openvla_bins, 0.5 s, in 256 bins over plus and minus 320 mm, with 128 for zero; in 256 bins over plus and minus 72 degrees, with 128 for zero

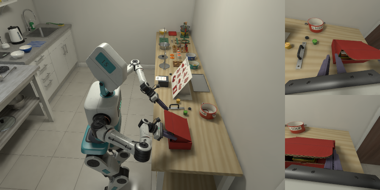R 231 307 1333, 87 42 28, -7 64 -76, 2. L 195 113 1528, 69 69 23, -3 34 -94, 22. Base. Camera 1166, 0 -80 -61

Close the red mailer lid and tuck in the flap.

128 128 128 128 128 128 1 127 122 125 81 109 171 72 128 128 128
